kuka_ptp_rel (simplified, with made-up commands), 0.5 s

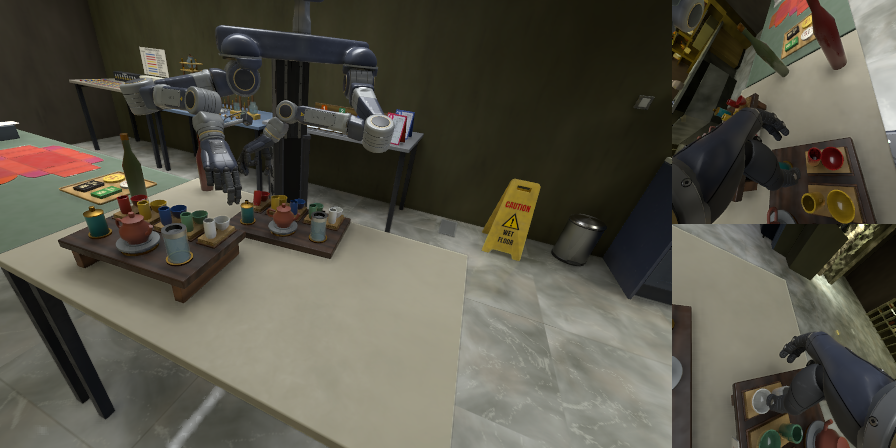R joints 89 77 -92 119 63 -60 23, 428 -301 214, 0 0 -100, 98 19 0, 61, tips 15 9 124, 24 85 125, 6 85 125, -9 40 66, -21 39 60. L joints -14 68 -94 109 52 -60 19, 151 -190 169, 8 -2 -100, 28 96 1, 53, tips 15 -13 124, 24 -81 125, 6 -81 125, -10 -40 66, -21 -39 60. Torso joints 644. Base. Camera 1197 -340 560, -79 36 -49, 37 92 9

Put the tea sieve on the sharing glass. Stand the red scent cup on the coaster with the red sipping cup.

R: PTP_REL {A1 -0.12, A2 -0.01, A3 -0.01, A4 -0.11, A5 -0.02, A6 0.00, A7 0.01}
R: GRIP(61.0)
L: PTP_REL {A1 -7.15, A2 -5.61, A3 -11.42, A4 4.95, A5 -32.50, A6 -9.50, A7 11.70}
L: GRIP(48.9)
L: SET_thumb({thumb_x -0.4, thumb_y -0.3, thumb_z 0.0})
L: SET_index({index_x 0.0, index_y 2.0, index_z 0.0})
L: SET_middle({middle_x 0.0, middle_y 2.0, middle_z 0.0})
L: SET_ring({ring_x -0.2, ring_y 0.1, ring_z 1.1})
